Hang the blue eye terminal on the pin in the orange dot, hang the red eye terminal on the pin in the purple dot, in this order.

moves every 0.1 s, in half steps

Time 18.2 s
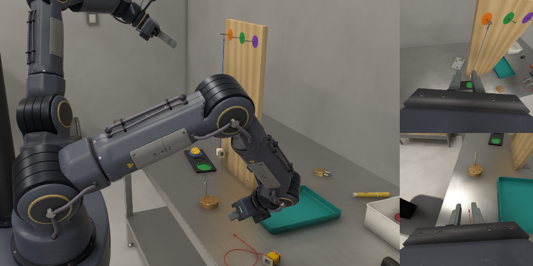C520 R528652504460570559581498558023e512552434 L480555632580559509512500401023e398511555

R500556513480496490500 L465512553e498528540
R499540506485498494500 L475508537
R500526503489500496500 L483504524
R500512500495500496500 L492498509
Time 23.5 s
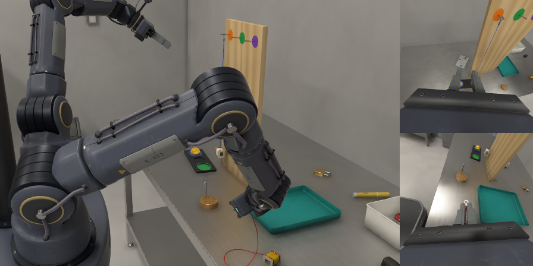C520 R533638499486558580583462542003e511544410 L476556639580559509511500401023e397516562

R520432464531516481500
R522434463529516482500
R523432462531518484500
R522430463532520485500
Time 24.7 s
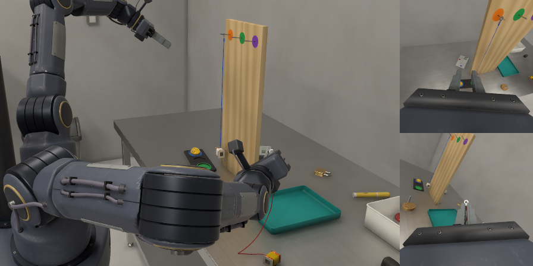C520 R546594480538498593573439469003e496562360 L476556639580559509512500401023e397516562

R508426484531522501500
R507424487532520503500
R506424488534520504500
R504424489535518503500e509504508
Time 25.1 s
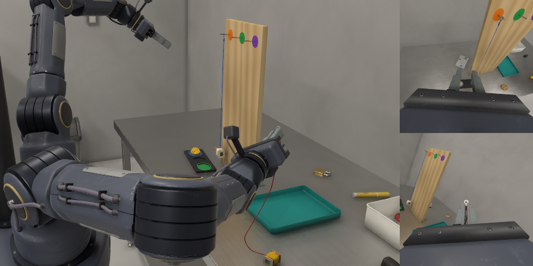C520 R547581478549481585568448448003e495563359 L476556639580559509512500401023e397516562

R503422490536518505500e513508510
R501424492536516505500e517508515
R499422493536516505500e519504518
R499422493536514505500e522506526
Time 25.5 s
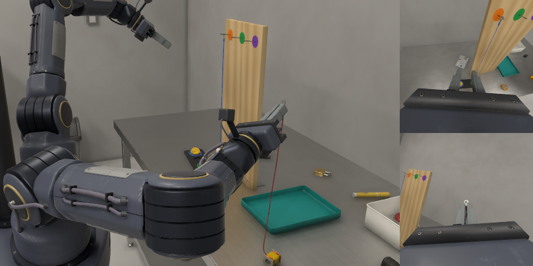C520 R548563476561461569562469427003e498564362 L476556639580559509512500401023e397516562

R498424491536514505500e525506529
R498428491535512506500e525508529
R499436493532512505500
R498446494525510503500
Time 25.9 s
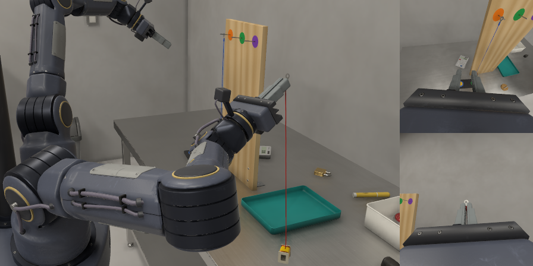C520 R549548475569449552555491417003e503565368 L476556639580559509512500401023e397516562

R498460494520508502500
R498474494513504500500
R498486497507502499500
hold
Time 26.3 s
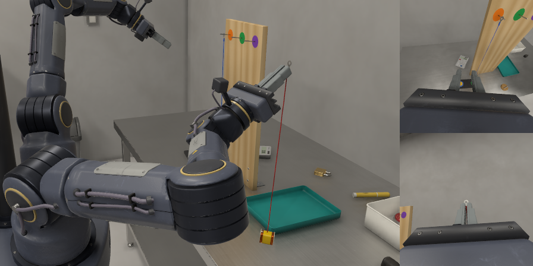C520 R549543474571445544552500415003e505565371 L476556639580559509512500401023e397516562

R499498498
hold
hold
hold
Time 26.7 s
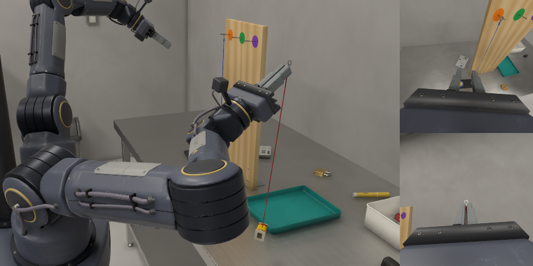C520 R549543474571445544552500415003e505565371 L476556639580559509512500401023e397516562

hold
hold
hold
hold
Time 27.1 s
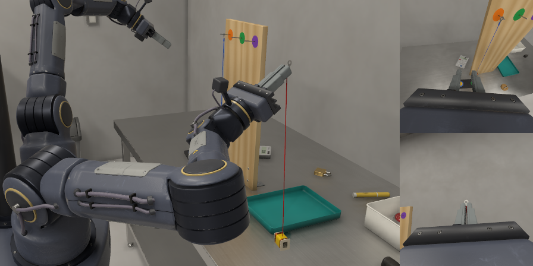C520 R549543474571445544552500415003e505565371 L476556639580559509512500401023e397516562

hold
hold
hold
hold
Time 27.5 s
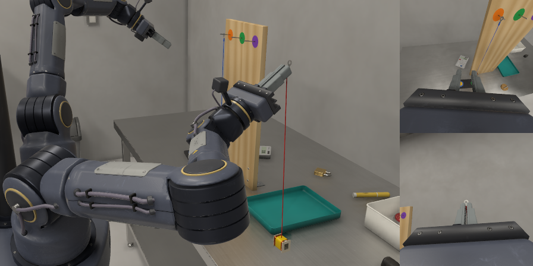C520 R549543474571445544552500415003e505565371 L476556639580559509512500401023e397516562

hold
hold
hold
R495498504
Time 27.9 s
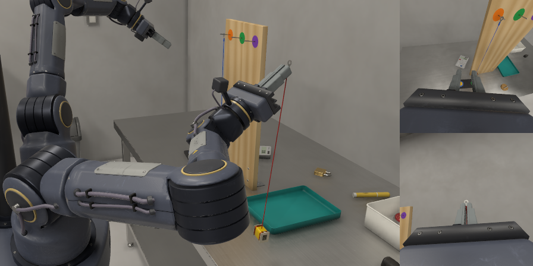C520 R549543474571445544552500415003e505565371 L476556639580559509512500401023e397516562

R493498511
R492498519
R491498525
R490498533
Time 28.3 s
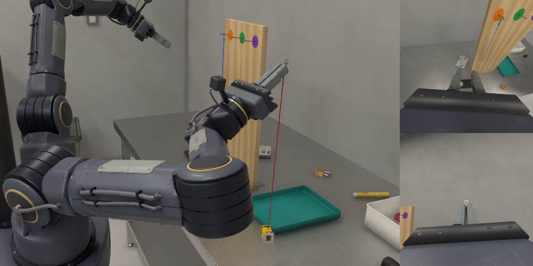C520 R547543478571445544552500415003e507565375 L476556639580559509512500401023e397516562

R488498540e525506542
R484498551e530512555
R483500556
R479498564
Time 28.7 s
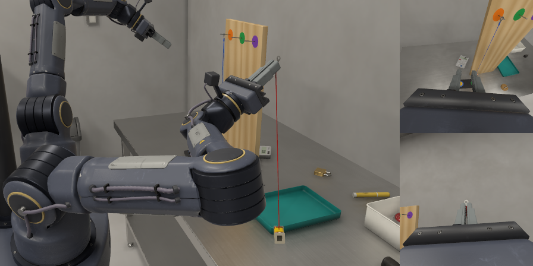C520 R545543489571445544552500415003e513566386 L476556639580559509512500401023e397516562

R477498571
R476498580
R475500588
R474498596e518512605
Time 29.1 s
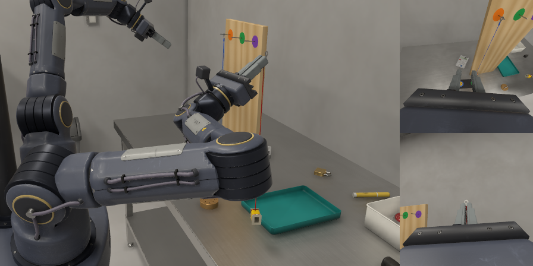C520 R540543505571445543552500415003e518567404 L476556639580559509512500401023e397516562

R473500599498500501500e511514608
R475500601
R474500604
R477500604
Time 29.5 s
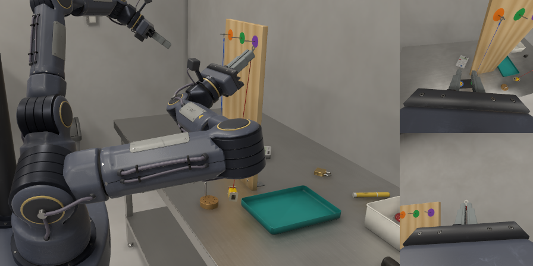C520 R535543527572446544552500415003e518569427 L476556639580559509512500401023e397516562

R480500604500498500500e483526605
R485498601e479540597
R488500593e474538591
R491500586e471538581
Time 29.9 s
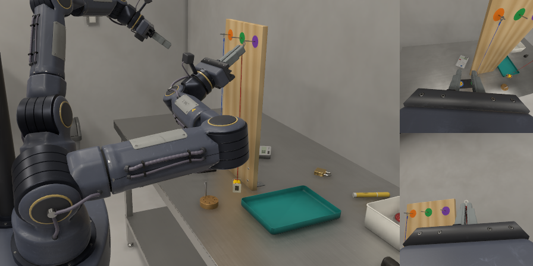C520 R531543548572446544552500415003e514575448 L476556639580559509512500401023e397516562

R493500579e468532576
R497502571
R498500562
R500500556
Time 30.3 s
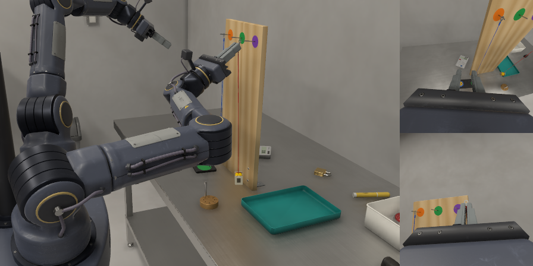C520 R530544564571446544552500415003e507579462 L476556639580559509512500401023e397516562

R502500549
R504498538
R503500530
R504498522
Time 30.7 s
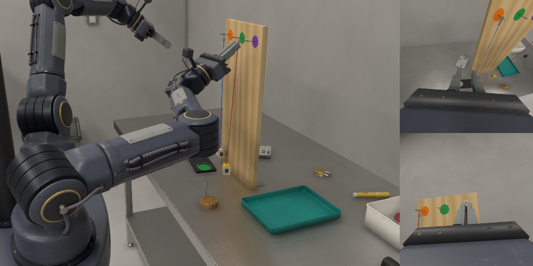C520 R531544573571446544552500415003e501579470 L476556639580559509512500401023e397516562

R505498516
R505498509
R502500503
hold
